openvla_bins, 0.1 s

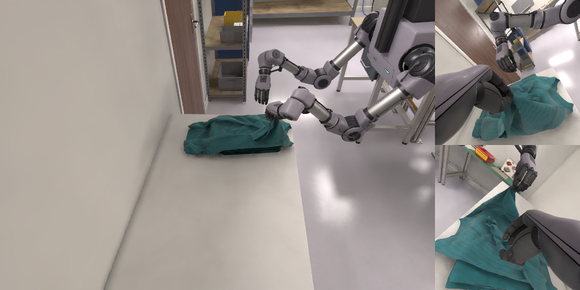R 259 -240 1552, 3 81 58, -21 58 -79, 19, tips 15 30 124, 22 66 125, 5 63 125, -12 61 122, -31 63 110. L 277 -122 1343, -1 53 85, 27 82 -51, 0, tips 14 -48 121, 21 -57 126, 5 -57 125, -11 -50 122, -29 -52 110. Base. Camera 1868, -6 -74 -67

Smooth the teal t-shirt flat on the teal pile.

135 137 129 131 125 124 31 128 129 128 128 127 128 128 127 128 128 128 128 128 127 128 128 128 128 128 128 128 0 128 128 128 128 128 128 128 128 128 128 128 128 128 128 128 128 128 128
